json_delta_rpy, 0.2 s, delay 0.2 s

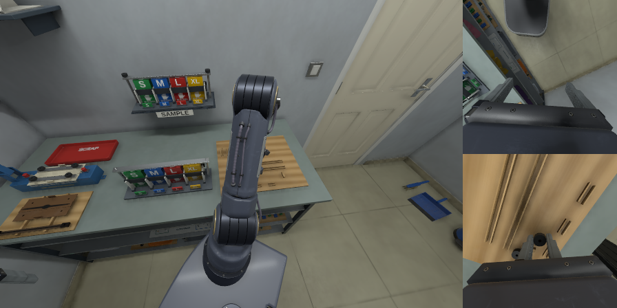R 119 -510 42, 0 0 -100, -91 42 0, 26. L 409 174 302, 0 0 -100, 0 100 0, 110. Base. Head -63 49. Camera 6 -72 737, 29 -59 -75, -89 -45 0

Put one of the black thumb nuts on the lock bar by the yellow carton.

{"right": {"position": {"x": 32.7, "y": 14.7, "z": 29.4}, "rotation": {"roll": -0.1, "pitch": 0.0, "yaw": 4.0}, "grip": 0.18}, "left": {"position": {"x": 0.1, "y": 0.4, "z": -0.1}}}
